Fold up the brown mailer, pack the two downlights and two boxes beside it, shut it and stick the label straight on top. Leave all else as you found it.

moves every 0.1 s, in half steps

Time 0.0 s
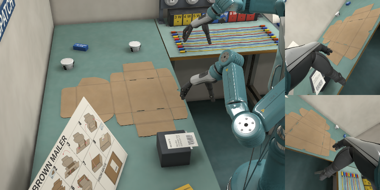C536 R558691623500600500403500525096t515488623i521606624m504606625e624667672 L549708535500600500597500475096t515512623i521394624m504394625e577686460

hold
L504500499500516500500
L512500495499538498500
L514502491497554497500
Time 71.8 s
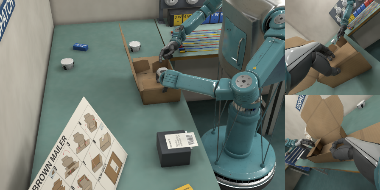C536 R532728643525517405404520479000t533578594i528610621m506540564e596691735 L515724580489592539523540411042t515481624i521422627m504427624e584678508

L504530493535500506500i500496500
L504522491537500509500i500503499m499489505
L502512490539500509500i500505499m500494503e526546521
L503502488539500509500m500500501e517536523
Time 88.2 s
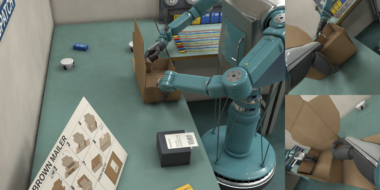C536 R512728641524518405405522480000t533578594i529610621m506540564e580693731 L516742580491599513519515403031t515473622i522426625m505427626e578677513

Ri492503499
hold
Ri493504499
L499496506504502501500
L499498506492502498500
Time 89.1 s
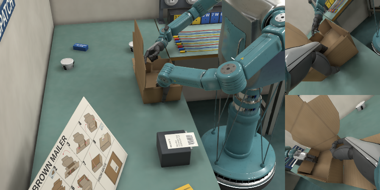C536 R512728641524517405405522480000t533578594i529611621m506540564e580693731 L516742581495600496519497402032t515476624i521429624m504430624e572671516

L500510500472500495500
Ri492503498
L499508498490502500500
hold
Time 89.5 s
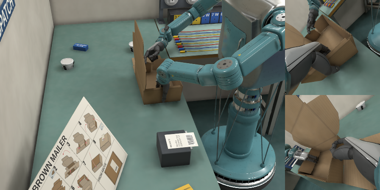C536 R512728641524518405405522480000t533578594i529610621m506540564e580693730 L516742581497599488518488402030t515475624i521429624m504430624e570669518

hold
L498510501t502480494i499512498m500503499
R501510502 Lt500498500i500501500m500501500
R500498502 L498510501t500501500i500499500m500499500
R501484502501498494500i493503499 Lt500501500i500499501m500499500
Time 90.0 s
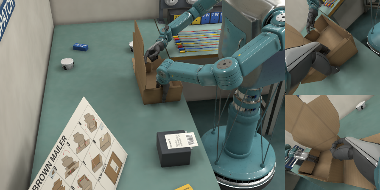C536 R512727641524518405405523480000t533578594i527611621m506540564e579692731 L516742581497599487518488402033t515477624i521429623m504429624e570669518

R512474495506484510500 Li500499501
R524474485512470528500i496501500 L500510502i500496502m500498501
R529482474514464536500i503498501 Lt500492499i499499502m500500501
R528494468513462538500i506497501 Lt501484497i499504501m500503500
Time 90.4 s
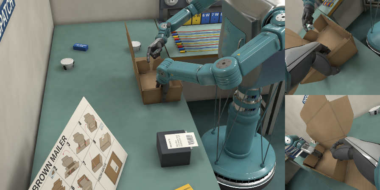C536 R517723638536530412407509465000t533578594i522613620m506540564e576689732 L516742581496599486518487402034t515478624i522429623m504428624e569669518

R526502461513462538500i506497501 Lt502478495i499509500m500506499
R524506459515462539500i504498501 Lt502481496i499508500
R522506458515462539500 Lt501485497i499506500m500504499
R520504458513464538500 Lt501489498i499504500m500501499
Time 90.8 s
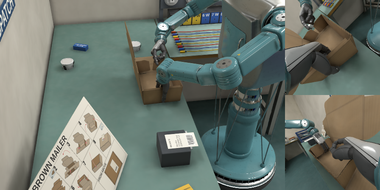C536 R523725630548551429421489439000t533578594i528610622m506540564e570691728 L516742581496599486518487402031t515475624i521429624m504430625e569669518

R519504455513464538500 Lt501493499i500502501
R516506452513464540500 Lt501495499i500500501m500500499
R512514451513462540500 Lt500497500i500499501m500499500
R509524453515462539500 Lt500497500i500498501
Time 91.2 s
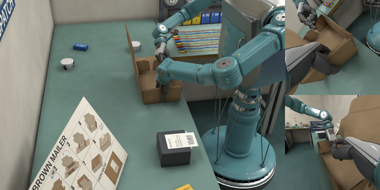C536 R527727620547572448446477419000t533578594i529609622m506540564e562694720 L516742581496599486518487402033t515476624i521429623m504428625e569669518

R505532454515464539500 Lt500494499i499500501m500501500
R503538453512466536500 Lt501490499i499502501m500502500
R508548448507478524500 Lt501489498i499503501m500503499
R513554446504492511500e491522453
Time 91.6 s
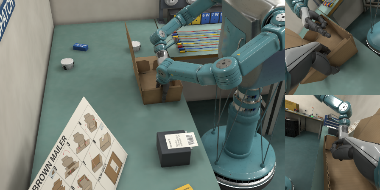C536 R528736610537586465473475407000t533578594i529609622m506540564e555698708 L516742581496599486518487402032t515476624i521429623m504429625e569669518

R510538465 Lt501492499i500502501
R503514488 Lt501493499i500501501m500501500
Lt501495499i500500501
Lt500495499
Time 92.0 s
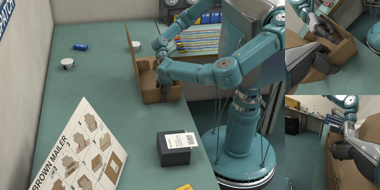C536 R529741606536587466473475407000t533578594i529609622m506540564e555699705 L516742581496599486518487402033t516476624i522429624m504429625e569669518

Lt500496500
Lt500495499
Lt500493499i499501501
R498500501
Lt501492499
Lm500502499
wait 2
R499504494 L499510504t500496500m500501500
R501506488 L498508508t500500499i500501500m500500501
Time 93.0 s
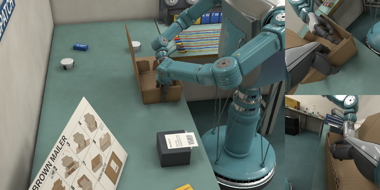C536 R529741606536587466473475407000t533578594i529609622m506540564e555700704 L516742581497599486518487402033t515477624i521429623m504429625e569669519

R502508484 L498508510t500501500i500499500m500499500
R503508486 L498506510t500501500i500498500m500497500
R502508492i500501499 Lt500501500i500496501m500496500
L498504510i500495501m500495500
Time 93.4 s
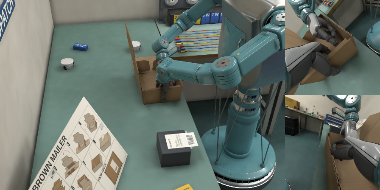C536 R530742603536587465473474407000t533578594i529608622m506540564e555701702 L516742582497599485518486403036t515481624i521430623m504429624e569669519

Ri500503499 L500492510502498500500i500494501m500495501e498490500
L502480511508496502500i500493501m500496501e505488489
L501470504512496503500i500498500m500499500
Ri500502499 L500466502512498503500t501497500i500502500
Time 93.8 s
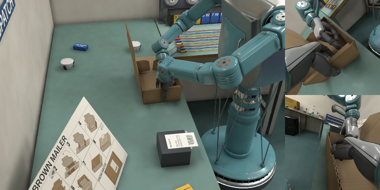C536 R530742603536587465473474407000t533578594i529610622m506540564e555701702 L516739583496599490520491402044t515483624i521424624m504424625e570668517

L500476502508500502500t501496500i500504500m500501500
Lt501495500
Lt501494500
Lt501493500
L500500500t500497500i500499502m500502501
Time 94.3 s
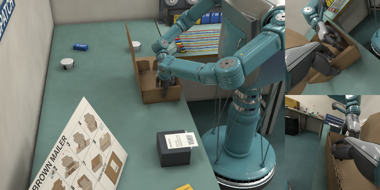C536 R530742603536587466473474407000t533578594i529610621m506540564e555701702 L516736583495600494520495402042t515483625i521428624m504425625e571667515

Lt500499500i500501502m500504501
R501498504i500502500 L499500498i500503501m500505500
R495478530500500498500 L499502496t500494499i500502499m500501499
R489458555499504494500 Lt501481496i499508497m500503498
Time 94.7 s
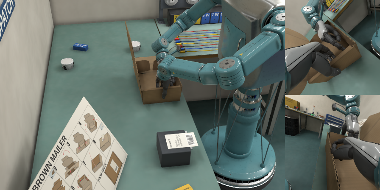C536 R529740605536587466473475407000t533578594i529611621m506540564e555699704 L516736583495600494520495402039t515483625i521429625m504429625e571667515

R496458561494516480500 L501502496t503467491i499517495m500508497
R506466551489528467500i500499500 L501502496t504461486i499523492m501511496
R511470542487536462500i500498500 Lt503471489i499521493
R512470538485536459500 Lt502478492i500520494m500511497
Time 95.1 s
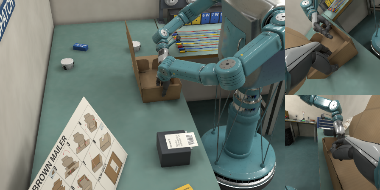C536 R530732616545576453452476416000t533578594i529610621m506540564e561696717 L516736582495600494520495402020t516467622i520433624m505432624e571667515

R513470538485536459500 Lt501485495i500515496m500508498
R511472540487536460500 Lt500492498i500510498m500505500
R511476540487536460500 Lt500496499i499506499m500502500
R511482540487536462500 Lt500499500i500503499m500501500
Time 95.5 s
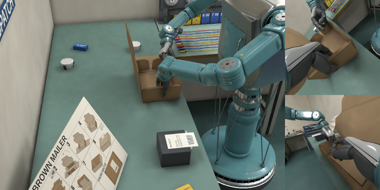C536 R533725624549555433425487435000t533578594i529610621m506540564e571691728 L516736582495600494520495402022t515470623i521434625m504433625e571667515

R513488542485536461500 Lt499500500i500502499
R511490542485536459500 Lt500501500i500501500m500500499
R509492539487534460500 Lt500501500i500499500m500499500
R507490539487534462500 Lt500502500
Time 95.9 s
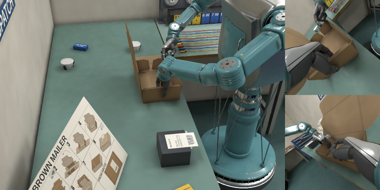C536 R535721632542533415410506458000t533578594i529610621m506540564e581686736 L516736582495600494520495402026t515473624i521433625m504432624e571667515

R505490538487536462500
R501494539486534464500
R495516548492522475500e545496509
R489540555e540516495 Lt500501501i500499501m500499501
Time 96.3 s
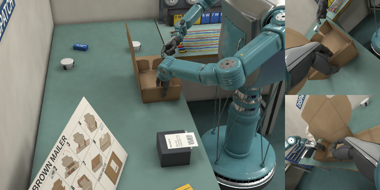C536 R534721641527517405406526478000t533578594i529610621m506540564e592683740 L516736582495600494520495402028t515475624i521432625m504431625e571667515

R485542536e522526487
R489522512e505518489
R496506499e497506495
Re498500500
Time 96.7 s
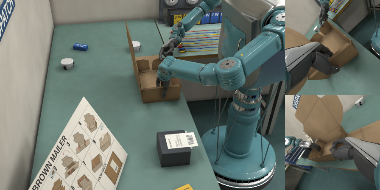C536 R532726646527517405406526478000t533578594i529609621m506540564e595686738 L516736582495600494520495402030t515475625i521430626m504430626e571667515

R500500500 L500500500
Ri499501500
hold
R496508499500500502500 L499500498
R493518496 L497498497501500502500i500501499m500501499
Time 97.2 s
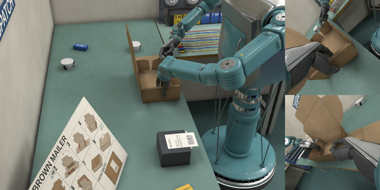C536 R532726646527517405406525478000t533578594i529610621m506540564e595687738 L516736582495600494520495402030t515475625i521430626m504430626e571667515

R495518497 L497496497
R499512498500500500500i497500500 L499498498502500500500
Ri496499501
Ri495498501
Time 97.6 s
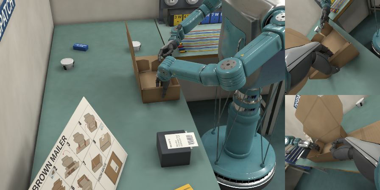C536 R531728645526517405405523478000t533578594i532611621m506540564e595689736 L516735582494600495520496402031t515476625i521430625m504430625e572668514

Lt500498500i500499500m500501500
R504506501i494498501 L498504501498500500500t500494500m500499500
R504510501i494498501 L497506505496500499500
Ri494498501 L497510505496500499500t500494500
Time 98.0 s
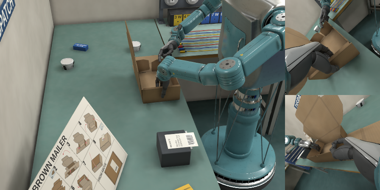C536 R531728645526517405405522478000t533578594i531611621m506540564e595690736 L515736582494600494520495402029t515473625i521429625m504429625e571668515

R502510500i493498501 L498512501496500499500t501490497i500506499m500504499
Ri493497501 L499514498t503474490i499516496m500509497
Ri492497501 L501512496502500500500t505463482i499524492m500513496
L500512498t504464482i499521492m500511496
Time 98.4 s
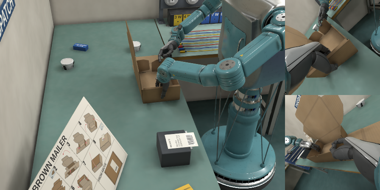C536 R531729645526517405405522478000t533578594i531609621m506540564e595690735 L515738580495600493520494402011t515463622i521438623m504436623e571668515

Ri491498501 L500510502506502501500t504468484i499519493m500509497
L501508506t504471486
L500508508504500501500
L498508510504500501500
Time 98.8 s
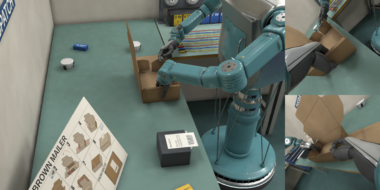C536 R531728645526518405405521478000t533578594i530610621m506540564e595690735 L516739579494600495520496402004t515459620i519441623m504439622e573669514

Ri491498501 L498510508t504474487
Lt505473486
L498510508502500500500
hold
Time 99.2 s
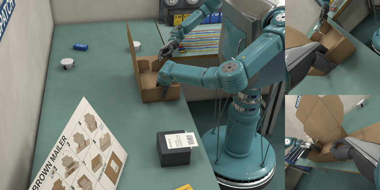C536 R531728645526518405405521478000t533578594i529610621m506540564e595690735 L516739579493600496520498402004t515459620i519441623m504439622e573670514

hold
L498514510499500498500
L498516510497500497500
Ri492497501 L498518510494502499500
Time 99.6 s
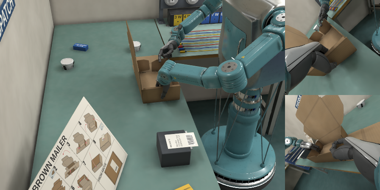C536 R531728645526518405405521478000t533578594i529611621m506540564e595690735 L515739579494600494520496402004t515459620i519441623m504439622e573670514

L498520508494502499500
Ri492496501 L498520508494500499500
L498522508494500499500
hold
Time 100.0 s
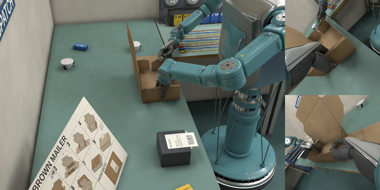C536 R531728645526518405405521478000t533578594i529610621m506540564e595690735 L515739579494599491519492402004t515459620i519441623m504440622e572669515

L499522506499500498500
hold
hold
L496502501500500500500
hold
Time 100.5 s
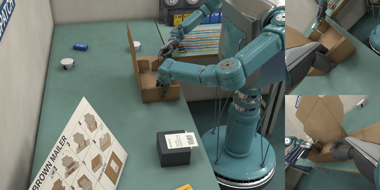C536 R531728645526517405405521478000t533578594i529609621m506540564e595690735 L515739579494599491519492402004t515459621i519441623m504439622e571669515

Ri492498501
Lt504470485i500518492m501508498
R503512503 L498502500
hold
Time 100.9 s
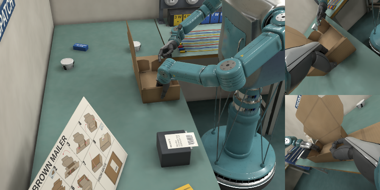C536 R531728645526517405405521478000t533578594i529610621m506540564e595690735 L516739579494599491519492402003t515458621i518440623m504439623e572669515

hold
Li502519492m500509496
hold
Lt503484493i502510496m500505498
Lt501500500i500501500m501500500
Lt500500499i499500500
Lt500499500i499501500
L500506502m500501500
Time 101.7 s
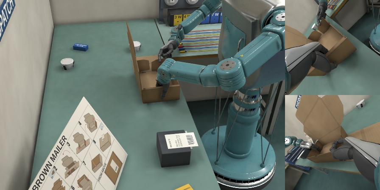C536 R531728645526517405405521478000t533578594i529610621m506540564e595690735 L515739579494599491519492402007t515461622i517439624m505438623e572668515

L501512506499500498500t500503501i504497501m499498501
L501512506t501497499i503500500m500499501
L501504504t502491497i502504499m500501500
L500478500508500502500t502488496i500506498m500503499
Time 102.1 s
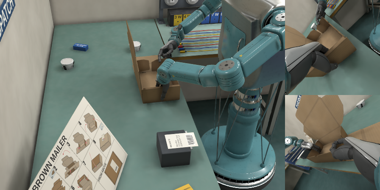C536 R531728645526517405405521478000t533578594i529610621m506540564e595690735 L515740580495599490519491402010t515462623i520438624m504437624e571669516

L498446500519500505500
L500424498528500505500t502491497i500504499
L503420495530500503500t502494498i500503499
Ri492499500 L503438486524500502500t502497499i500504499
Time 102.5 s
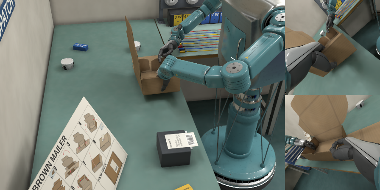C536 R531729646526518405405521478000t533578594i527609622m506540563e596690736 L516727580492599507519508402006t515459622i520438624m504437624e576668509

Ri494499500 L502466474t501498500i500503499
Ri494501500 L500486473m500502500
Ri495502499 L498494481t501494498
Lt501494498m500503499
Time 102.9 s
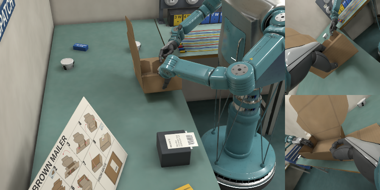C536 R531728644527517405405521476000t533578594i527608622m506540564e595690735 L517723577492599511519512403011t516462623i521436624m504436625e579667506

L498496491t501495498
Ri495503499 Lt501496499i500504500
Ri495504499 L496502501498500500500t501495498i500505499e496492501
L492512515488500499500t501494498e478484515
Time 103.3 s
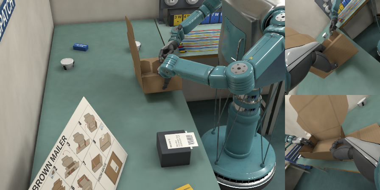C536 R532728644528517405405522476000t533578594i528609622m506540564e595690735 L516723577492599508519509402010t516462623i521438624m504437625e578666507

Ri495503499 L492524523482500500500
L494538523480500497500t501492498
Ri495503498 L497546520484500496500i500501500
L499548514490500498500t502489497m501500500
